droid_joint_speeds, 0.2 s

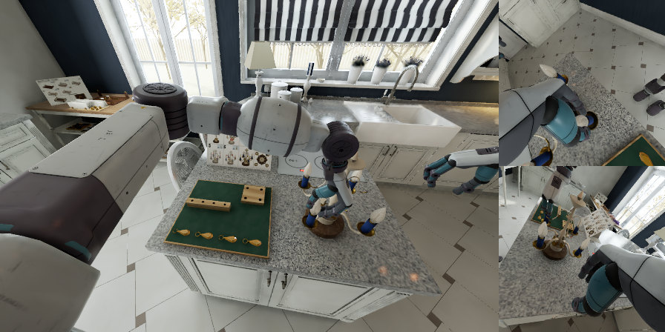R joints 78 70 -62 74 115 -81 -67, 666 -556 279, 0 -1 -100, 38 93 -1, 46, tips 21 25 153, 30 91 154, 6 92 154. L joints 103 17 -99 104 92 -70 -7, 516 -131 225, 3 42 -91, 7 90 42, 26, tips 22 -35 153, 31 -81 154, 6 -82 154. Torso joints 556. Base. Head 13 40. Camera 128 19 697, 75 17 -64, 22 -98 0

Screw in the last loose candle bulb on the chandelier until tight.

[0.00, 0.00, 0.00, 0.00, 0.00, 0.00, 0.00, 0.61, 0.000, 0.000, 0.000, 0.000, 0.000, 0.000, 0.000, 0.000, 0.000, -0.12, -0.07, 0.15, -0.08, 0.30, -0.30, -2.02, 0.91, -0.005, 0.010, 0.009, -0.004, -0.010, 0.005, 0.002, -0.008, -0.001, -0.001, 0.000, 0.000, 0.00, 0.00, 0.00]
